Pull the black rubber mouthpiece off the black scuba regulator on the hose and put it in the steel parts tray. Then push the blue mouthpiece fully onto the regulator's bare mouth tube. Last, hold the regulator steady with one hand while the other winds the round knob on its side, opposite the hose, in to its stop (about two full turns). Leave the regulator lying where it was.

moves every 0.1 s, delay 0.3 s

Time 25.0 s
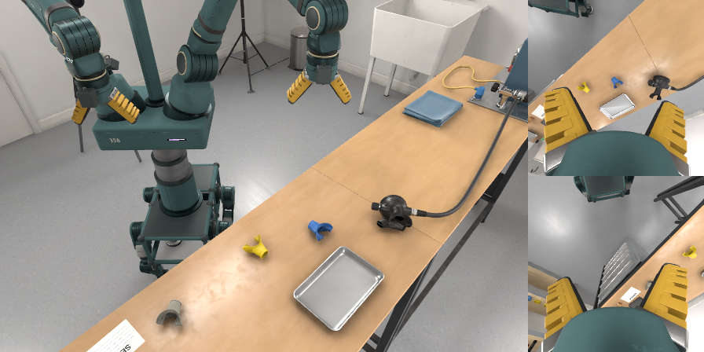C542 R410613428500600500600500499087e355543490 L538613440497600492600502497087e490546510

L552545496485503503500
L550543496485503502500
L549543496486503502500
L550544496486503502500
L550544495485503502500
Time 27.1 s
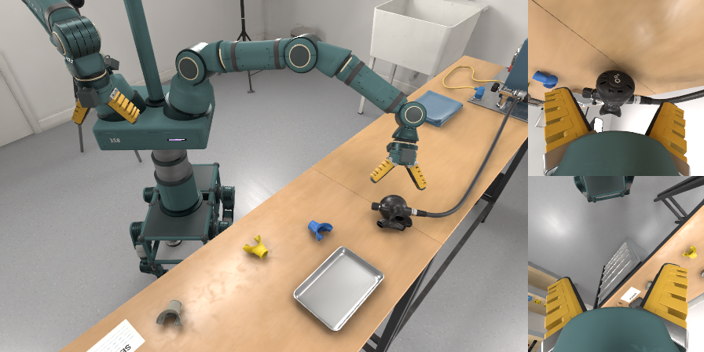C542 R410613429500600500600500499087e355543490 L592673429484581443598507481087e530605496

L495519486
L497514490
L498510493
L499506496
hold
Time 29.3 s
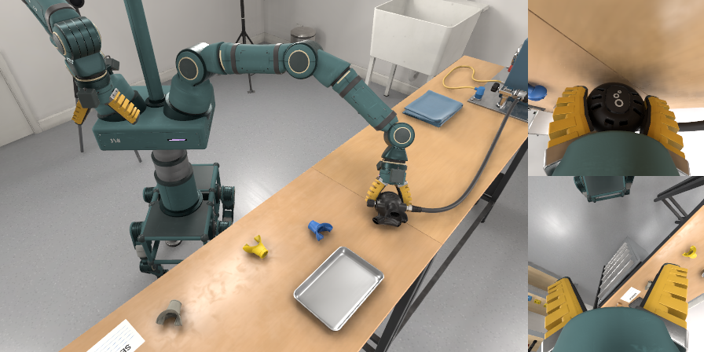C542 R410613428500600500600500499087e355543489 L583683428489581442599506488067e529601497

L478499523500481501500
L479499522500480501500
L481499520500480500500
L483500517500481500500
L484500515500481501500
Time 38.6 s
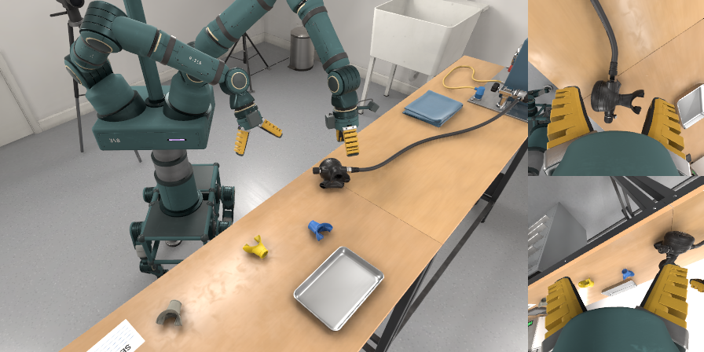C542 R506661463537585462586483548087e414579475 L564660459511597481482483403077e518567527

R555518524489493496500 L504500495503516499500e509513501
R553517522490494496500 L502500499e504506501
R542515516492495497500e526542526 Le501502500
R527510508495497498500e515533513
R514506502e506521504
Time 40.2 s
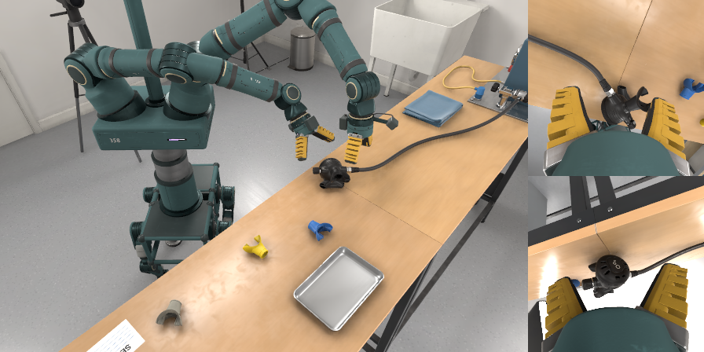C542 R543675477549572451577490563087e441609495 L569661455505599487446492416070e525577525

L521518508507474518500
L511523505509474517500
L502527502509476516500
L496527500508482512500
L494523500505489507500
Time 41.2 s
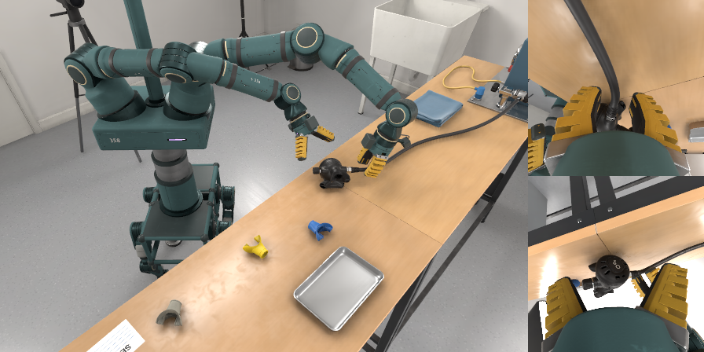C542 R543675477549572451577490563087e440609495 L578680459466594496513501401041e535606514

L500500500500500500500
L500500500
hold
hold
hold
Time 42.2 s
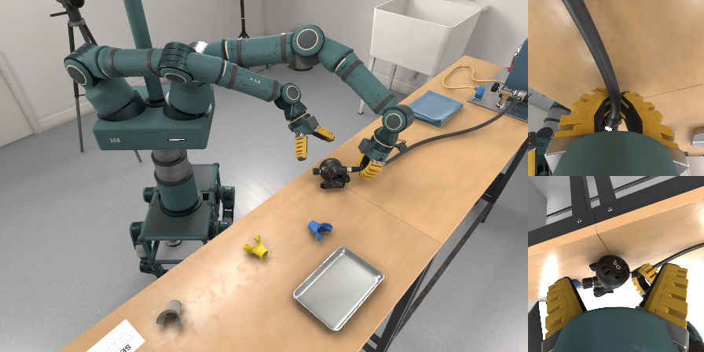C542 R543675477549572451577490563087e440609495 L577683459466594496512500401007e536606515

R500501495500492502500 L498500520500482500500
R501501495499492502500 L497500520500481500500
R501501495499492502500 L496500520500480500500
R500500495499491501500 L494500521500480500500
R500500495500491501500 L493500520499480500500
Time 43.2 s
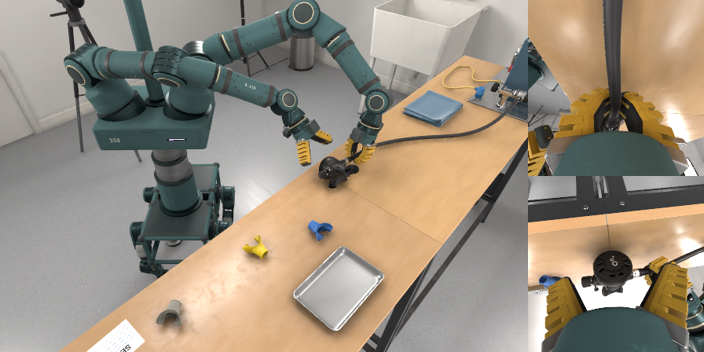C542 R543676472557573462559496581087e437609488 L573683477475594477566500425007e531589535

L492500512500486500500
L494500508500490500500
hold
hold
hold
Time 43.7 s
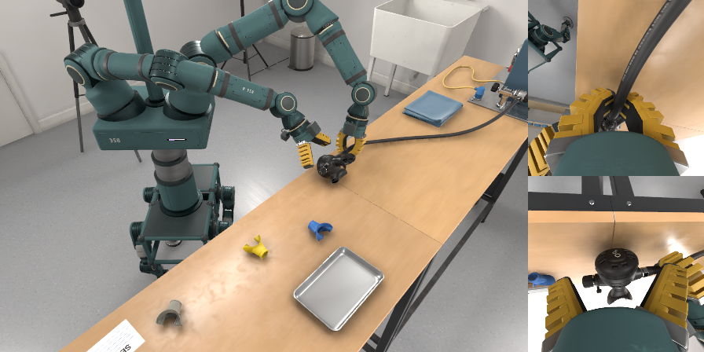C542 R543676471558574467553497585087e436609486 L568683484482594471585500447007e527582540

R500502500498501496496
R501505500495502492500
R501508501492503489500e504495509
R501510502490503486500e505500509
R501511502489503485500
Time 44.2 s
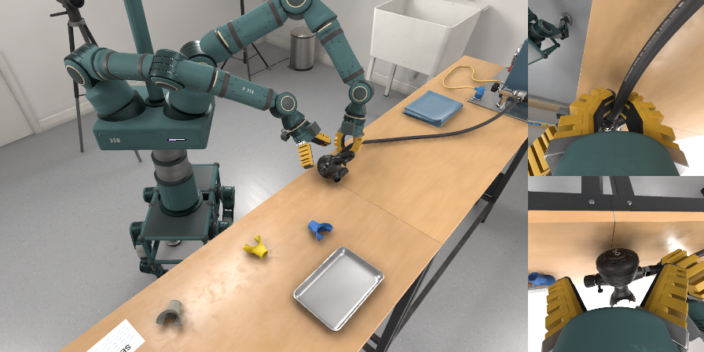C542 R543677470560572465553497584087e436608487 L567683484483594471586500449007e527581540

R502511502490503485500
R505509499493503488500
R508509496495502492500
R511508493
R512507492
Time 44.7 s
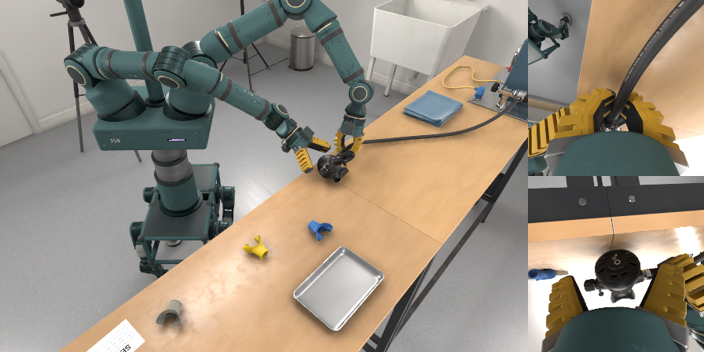C542 R544682471572549451557498582083e439612490 L567683484483594471586500449007e527581540

R510505493
R507505495
R504502497
Re500506497
hold
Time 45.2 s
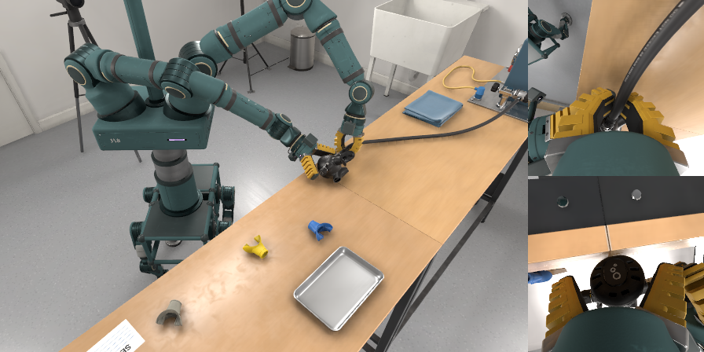C542 R549685468574544449558497581083e441621493 L567683484483594471586500449007e527581540

R499500500500500500477
hold
R500500500
hold
hold
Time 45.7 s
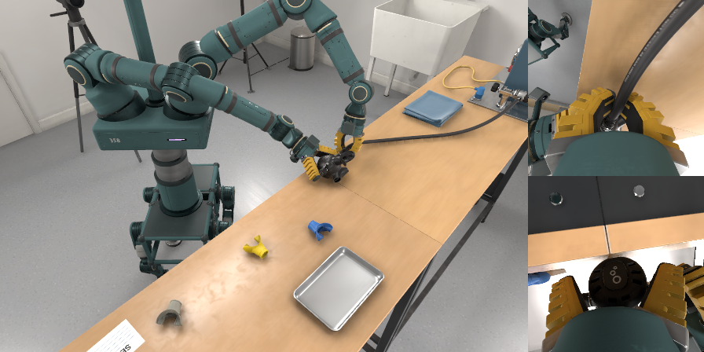C542 R550686467574544449558498581083e441622492 L567683484483594471586500449007e527581540

hold
hold
hold
R500500501500500499514
R500500501500500499512
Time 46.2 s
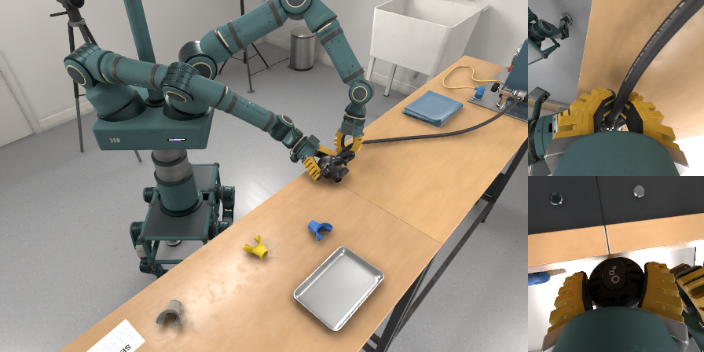C542 R550686467574544448558498581067e441622492 L567683484483594471586500449007e527581540

hold
R500500500501499500500
hold
hold
R501501500
R502502499
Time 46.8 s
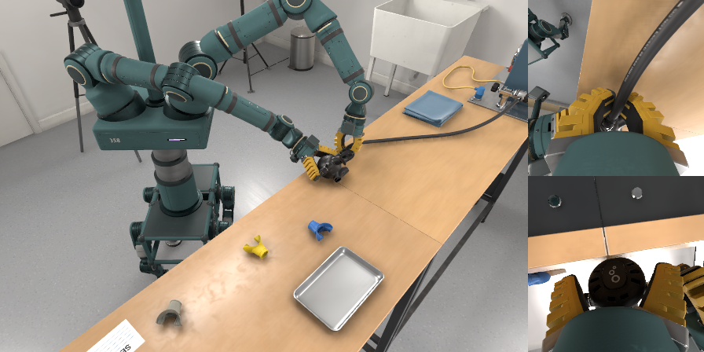C542 R550686467574544449558497581081e441622492 L567683485483594471586500449007e527581540

R503502498
R504502497
R503501498
R501501499
hold
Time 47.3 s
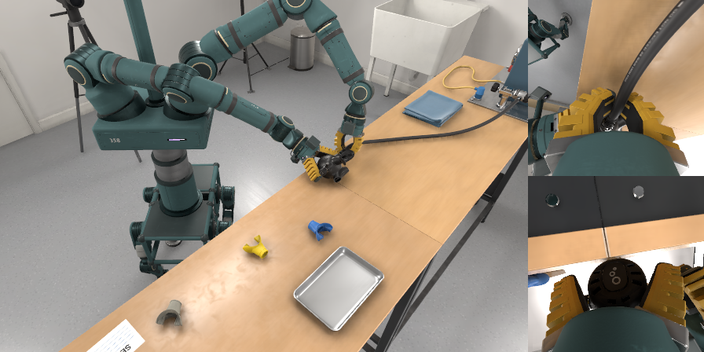C542 R551686467574544449558497581081e441624493 L567683484483594471586500449007e527581540

R500500500500500500479
hold
hold
hold
hold
hold
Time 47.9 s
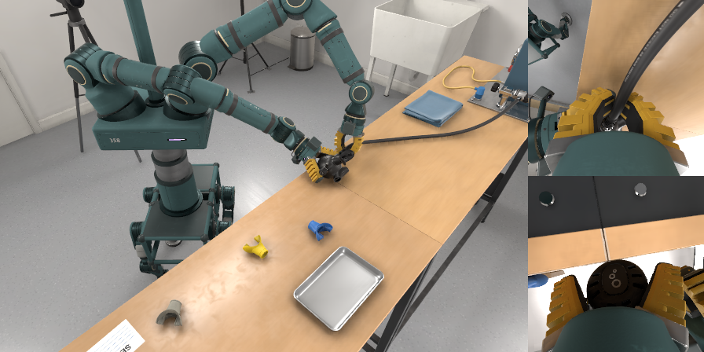C542 R551687466574544449558497582074e441625493 L567683484483594471586500449007e527581540

hold
hold
L500500500500499500519
hold
hold
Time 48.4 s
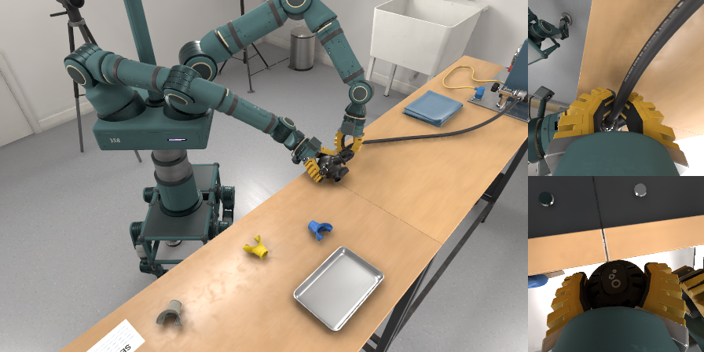C542 R551687466574544449558497581069e441625493 L567683484483594471586500449007e527581540

hold
hold
hold
L500498501
L501494502
R499496500501499503500 L503486504500501500500
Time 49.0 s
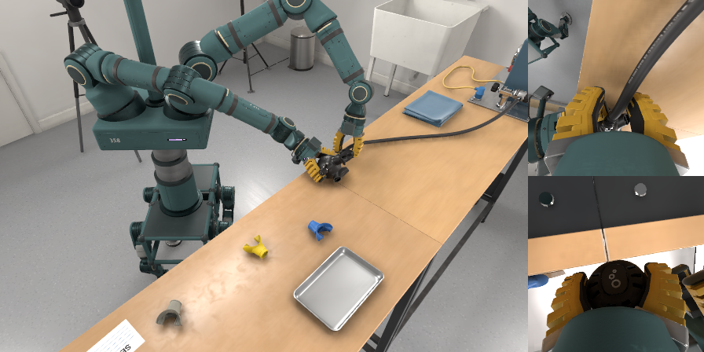C542 R551687466574544449558497581069e441625493 L567683484483594471587500450034e527581540

R498489500505498507500 L504478506500502499500
R497490500509497511500 L505473504500506497500
R496499501511496513500 L504472499500513494500
R496506501511495513500 L504474492500522490500
R497504500512494514500 L504475486501531487500
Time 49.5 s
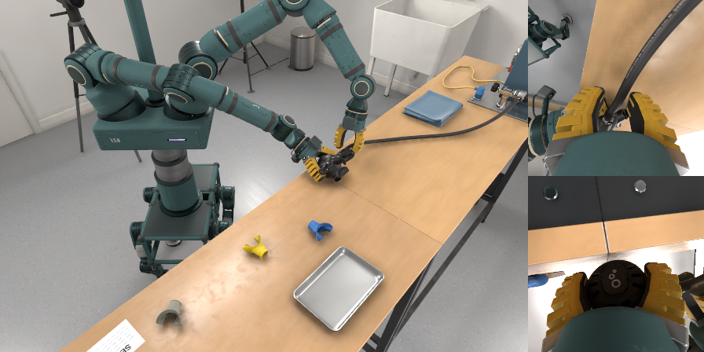C542 R551684466572550452557497582069e440621492 L569676486483594471586499448034e524576541

R497500500511494514500 L503477482501535485500e495492493
R497501501510495512500 L502481481502534486500e497494494
R497502501508496509500 L500486481502533487540
L498490478503534488540
L495495474504535489540
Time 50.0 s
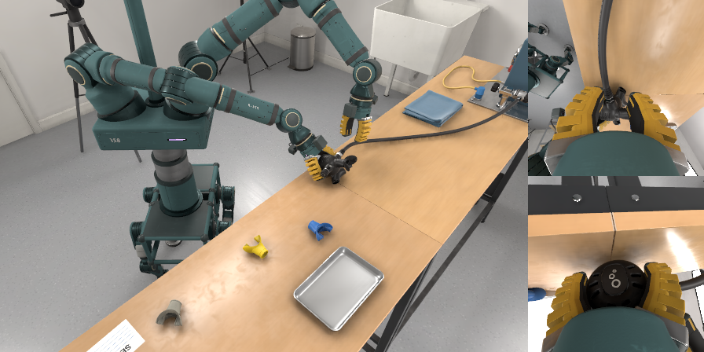C542 R549686466559574469552493585069e440626491 L571663481491597478551486415034e521571538

L494497472505536489540
L493499471506537489522
L493500472507536490500
L493502474506531492500
L494505477505524494500
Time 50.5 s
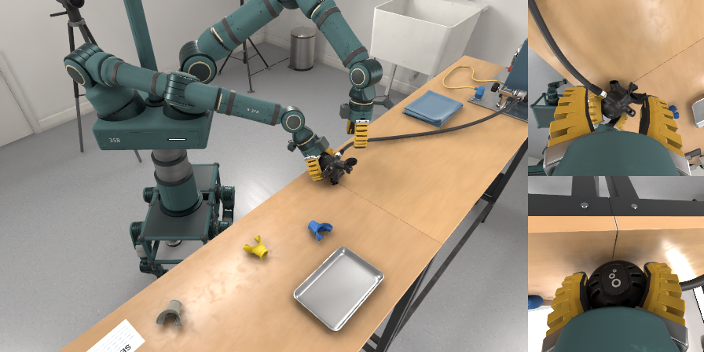C542 R549686467556579474551492586069e440628492 L569660468501599488489488401074e522571531

L494507483503515496500
L495506489501507498500
L497504495
hold
hold
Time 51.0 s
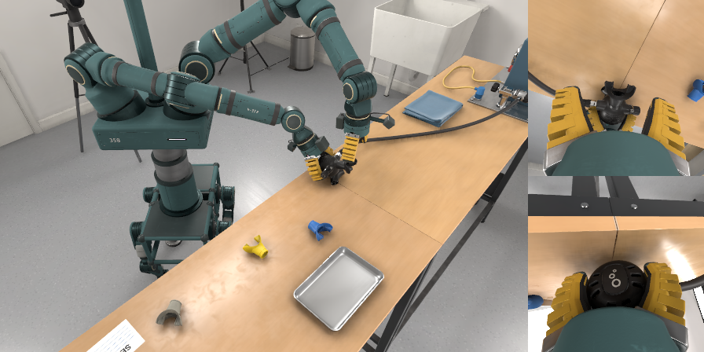C542 R549686467556579474551492586069e440628492 L566662457508600495448500415077e524574524

hold
L501508500499500498500
L501517500499500497500
L501525500498501497500e507512500
L501526499498501497500
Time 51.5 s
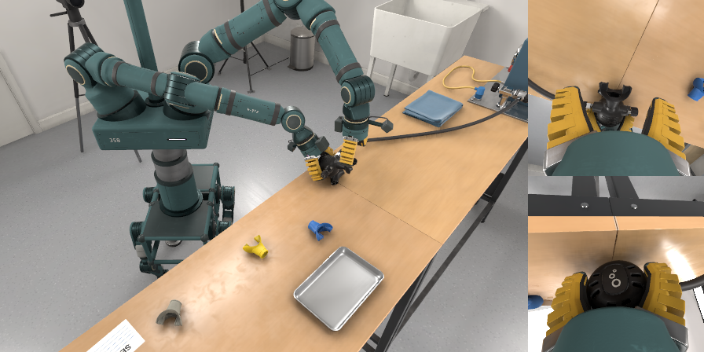C542 R549686467556579474551492586069e440628492 L566663456509599494447500415077e524575523

L501522499
L501514498
L501506499
hold
hold
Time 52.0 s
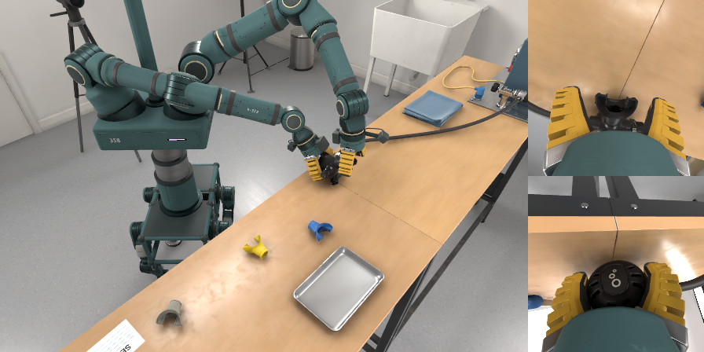C542 R549686467556579474551492586069e440628492 L566674455513599492446500416077e527580522

L500500500500500500460
L500500500500500500460
L500500500500500500460
hold
L500500500500500500460
L500500500500500500460
L500501500500500500490
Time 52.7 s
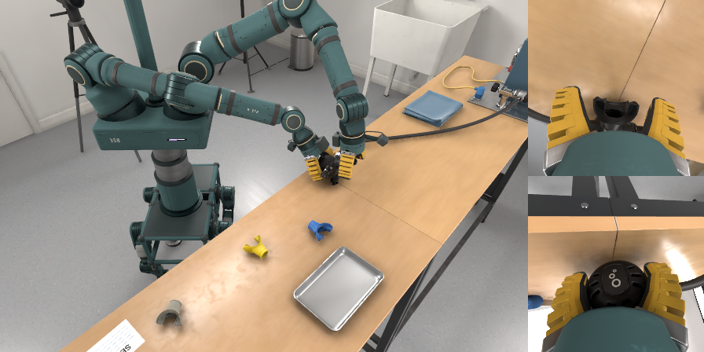C542 R549686467556579474551492586069e440628492 L566675456513599492446500416058e527580522

L500501500500500500490
L500501500500500500490
hold
hold
hold
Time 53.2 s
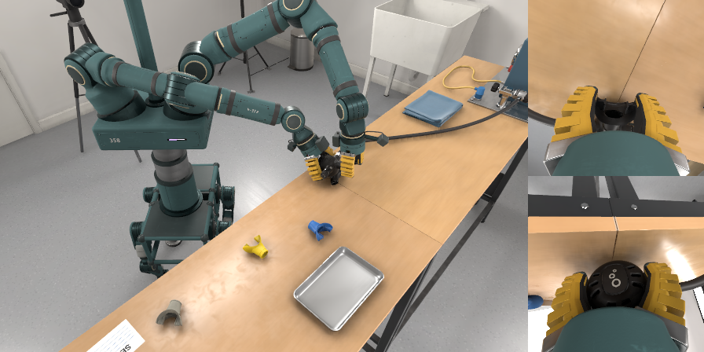C542 R549686467555579474551492586069e440628492 L566675455513599492446500416049e527580522

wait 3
L501500499503499498500
L505499498508497495500
L508497496511495493500
L510496495513495491500
L507495496507498494500
L504496498496502501500
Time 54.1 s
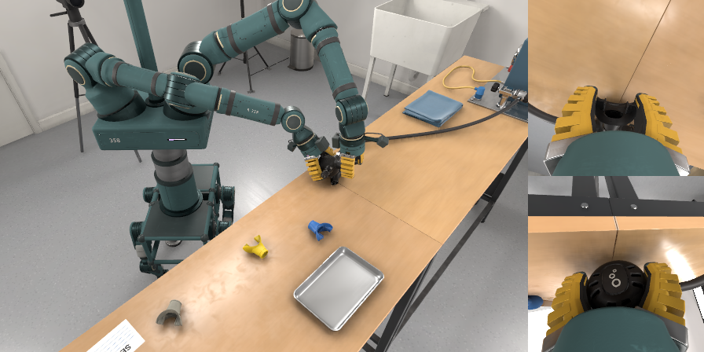C542 R549686466555579475551492586069e440629492 L567675455517598501450510414049e526580517

L503497500487505507500
R499502502 L503497500484506509500
L503497498483507509500
L503498498483507510500
L504498498490504506500
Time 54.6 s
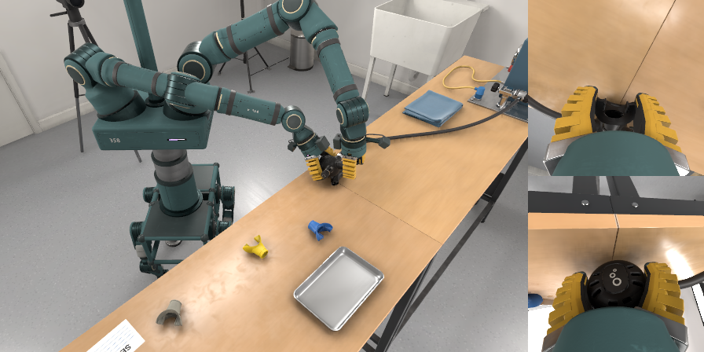C542 R549685466555579474551493586068e441628492 L567675455514599494448502415049e527581520

L504498498502500498500
L503497497511497491500
L503497498515494489500
L504497499516493489500
L504497499516493489500
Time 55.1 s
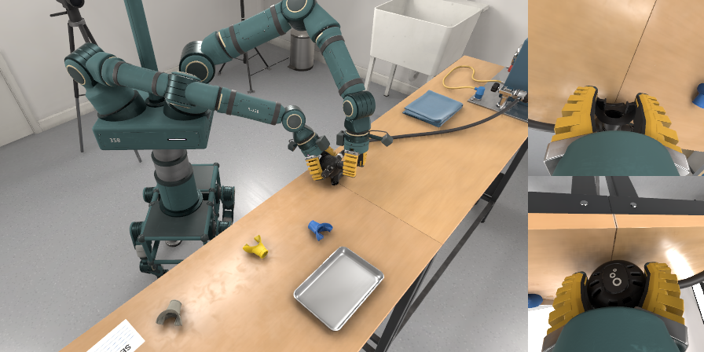C542 R549685466556579475551491586068e440628492 L568675454511599490445497416049e528582523

L504497499
L503497499499500499500
L504497499491504505500
L503497498488506507500
L503497498489505506500
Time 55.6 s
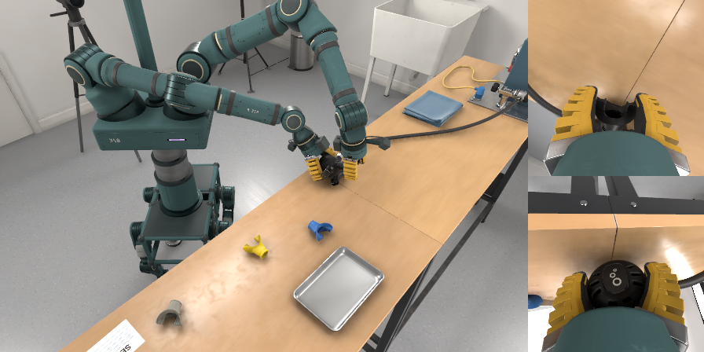C542 R549685466556579474551492586068e440628492 L568674454520598504452514414049e525580514

hold
hold
hold
hold
L505498498
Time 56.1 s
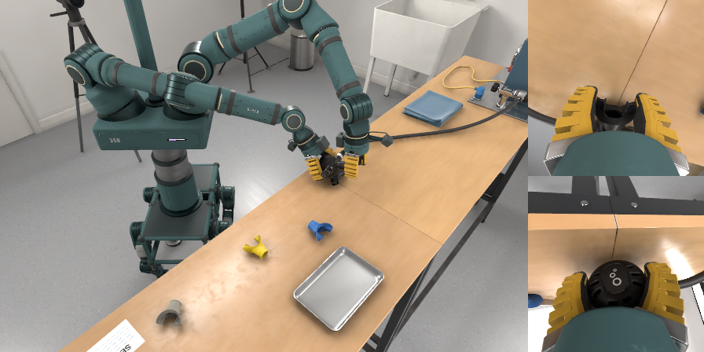C542 R549685467556579474551492586068e440628492 L569674454513599492447500415049e527581520

L508496494499501500500
L511492484497503498500
L509491473495504496500
L498492459493506494500
L487496448492508493500
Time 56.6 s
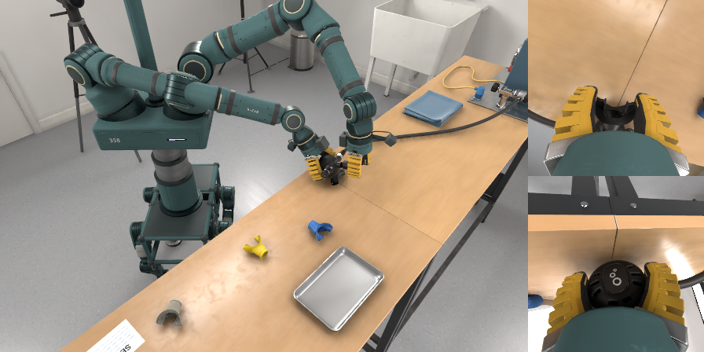C542 R549685467556579474551492586068e440628492 L572672451514599490445499417049e528582519

L479499442492508493500e498507474
L476499440491508493500e497508472
L474500441491508492500e495507470
L474500442491507492500
L474500442492507492500
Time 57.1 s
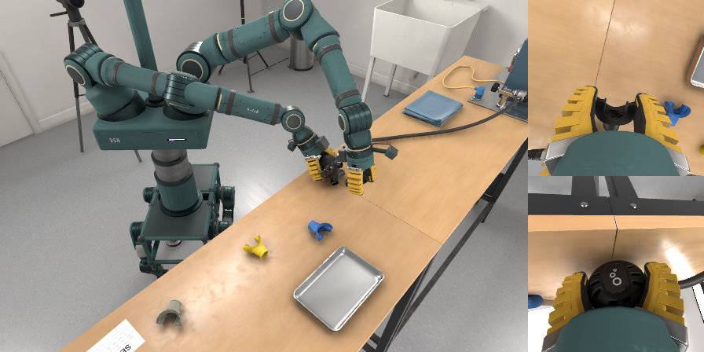C542 R549686467556579474551492586068e440628492 L566670425522594475435495424049e527585507

L474500441492507491500
L474501440492508490500
L474503437492508490500e486519460
L477507440492507491500e486524462
L481510448493506492500e486524465
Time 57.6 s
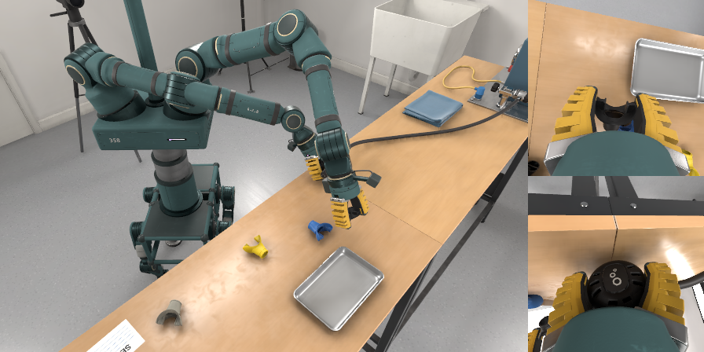C542 R549686467556579474551492586068e440628492 L553670395532585459425496434049e522590489

L486509461494504493500e487519473
L491506474496503495500
L497504488
L501501497
hold
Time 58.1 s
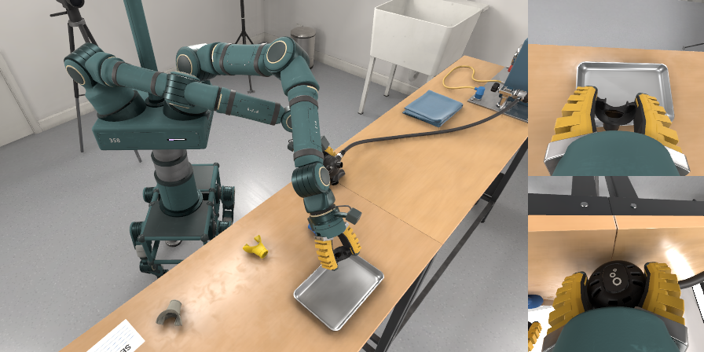C542 R549686467556579474551492586068e440628492 L543674371537576447418500442049e515601473

L500500500
L500501500
L500506500
L500512500500499500500
L500516499
L500516498
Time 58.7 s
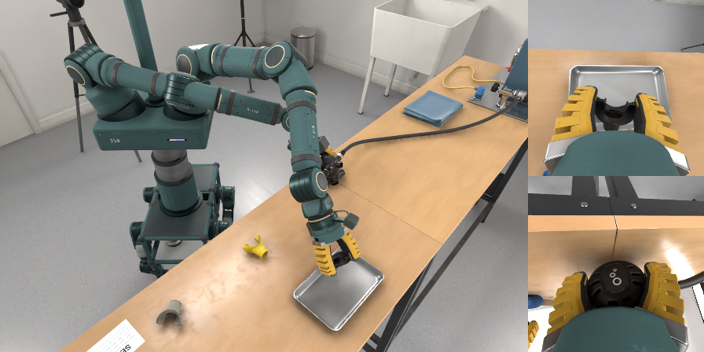C542 R549686467556579474551492586068e440628492 L543674370538575446418500443049e515601472

L502514498
L503511496
L505508494
L505510494
L505511494
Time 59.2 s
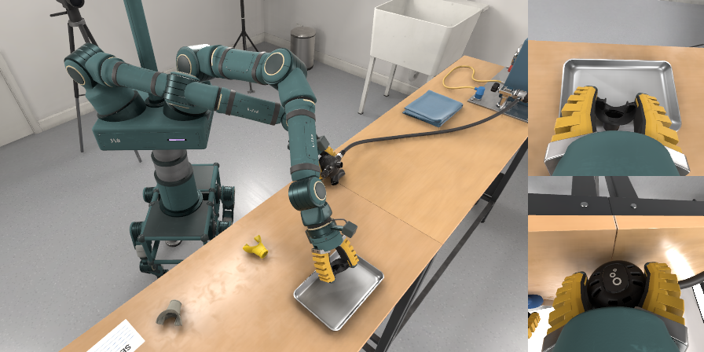C542 R549686467556579474551492586068e440628492 L544681370538575446419500442049e514606470

L505512495
L503510495
L501507496499500500515
hold
hold
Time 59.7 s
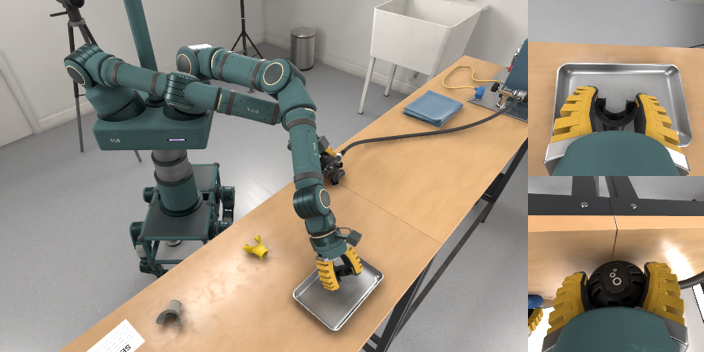C542 R549686467556579474551492586068e440628492 L546685367538576447419500442050e514612467

L500502499
hold
hold
hold
L499493502
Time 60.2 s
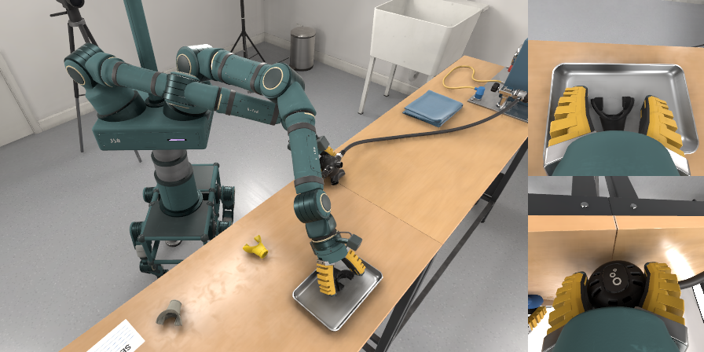C542 R549686467556579474551492586068e440628492 L546687366538575446418500442067e513613467

L497485506501500500509
R500502500500499500500 L495476515504499503500e507476514
L494474526509498508500e511474520
L495478541517496515500e514478523
L494488552525494521500e513488522
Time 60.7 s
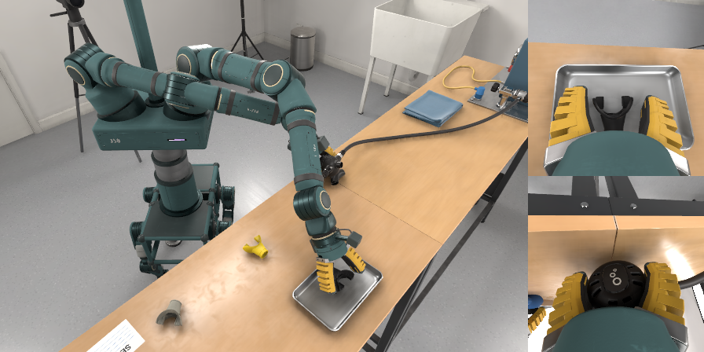C542 R549686467556579475551492586068e440628492 L545681369537577448419500442071e514607469

L493496559531493526500
L492501559532493526500
L493503548527494522500
L495505532519496515500
L497505516510498508500
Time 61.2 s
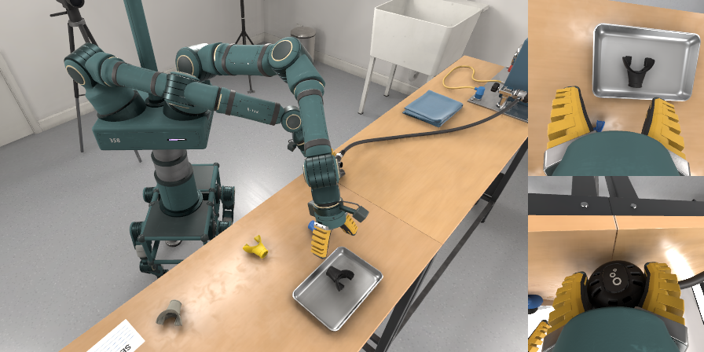C542 R549686467556579475551492586068e440628491 L542675394510599487426499433076e520601479

hold
hold
L500501500501500501500
hold
hold
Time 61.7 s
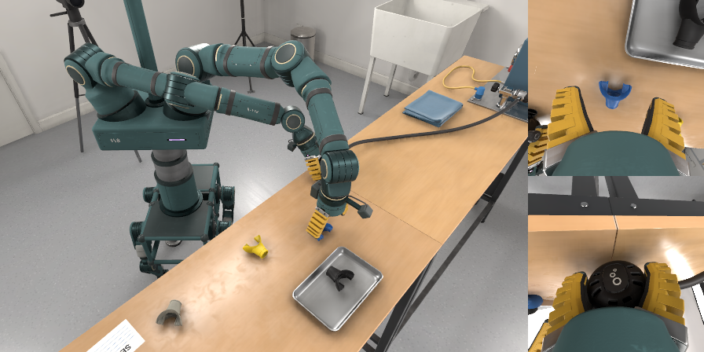C542 R549686467556579475551492586068e440628492 L540676403496600504429500430076e521604479

L500505500
L500511500
L500518500
L499522500
L499522501
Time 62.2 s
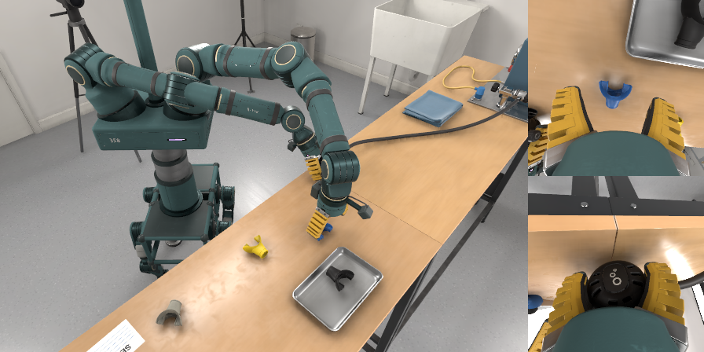C542 R549686467556579475551492586068e440628492 L540678403495600505428500430076e521605478

L499520501500500500485
L500514501
L500509500
hold
hold
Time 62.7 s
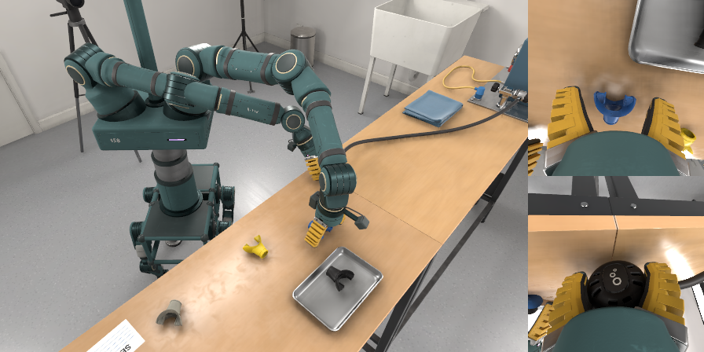C542 R549686467556579475551492586068e440628491 L540688403495600505429500430076e521610477

hold
hold
L500500500500500500460
L500501500500500500460
L501501500500500500460
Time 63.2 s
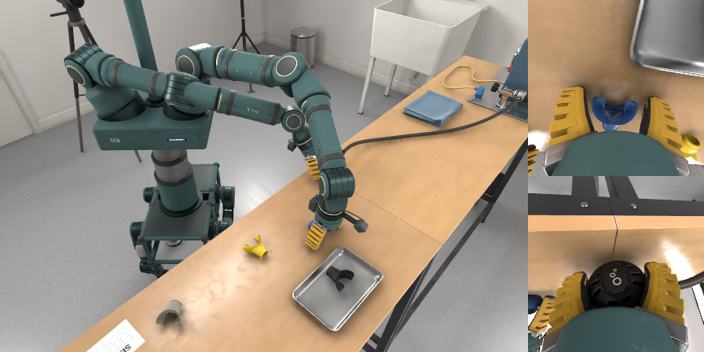C542 R549686467556579475551492586068e440628492 L540689403495600505429500430063e521611477

L501501500500500500490
L500500500500500500490
L500500500500500500490
hold
hold
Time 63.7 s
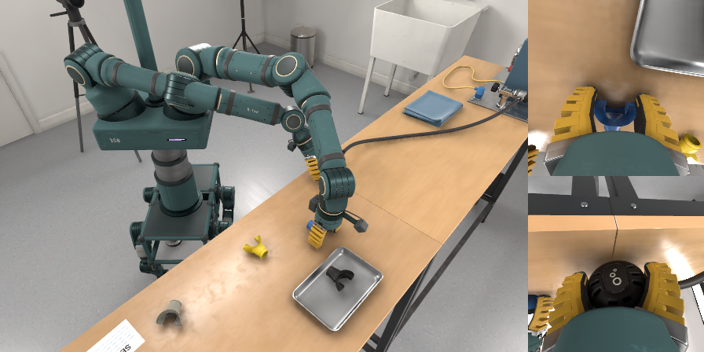C542 R549686467556579475551492586068e440628492 L540689403495600505429500430050e521611477

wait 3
L500495500
L501488501
L505477505499500499500e504485512
L510469512498500498500e507478518
L519466522497500496500
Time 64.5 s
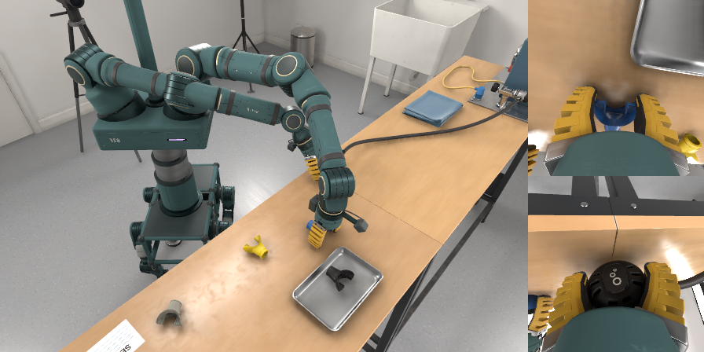C542 R549686467556579475551492586068e440628492 L540688404495600505429500430050e521609478

L525471531496501495500
L532477537495501495500
L535483541495501495500
L537491544495500494500
L539497547495500493500e507482543
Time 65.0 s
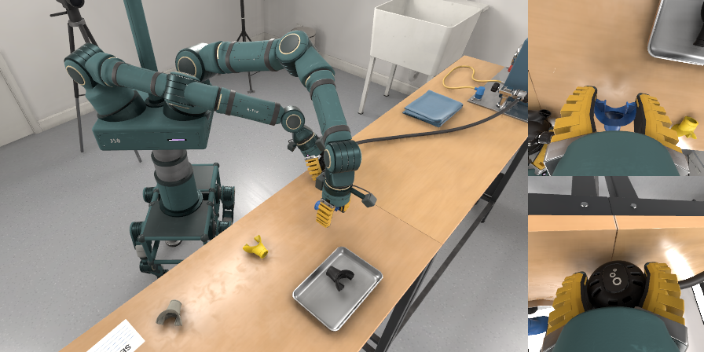C542 R549686467556579475551492586068e440628492 L548673414502600500428501431050e525595492

L538500548495501494500
L534501544495501495500
L522502535496500496500
L510503527498500497500
L499505518
